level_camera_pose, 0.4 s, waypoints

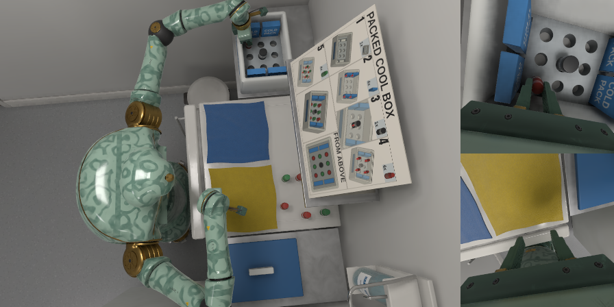R -48 1126 46, 0 100 0, 5 0 -100, 50. L 77 1188 721, 26 97 2, 8 0 -100, 20. Base. Camera 1277, 0 98 21, 100 0 0
R488781262500600500505500400050 L519797430526597502508500400020 B500500500

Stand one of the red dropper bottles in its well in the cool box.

L519798430526597502508500400010
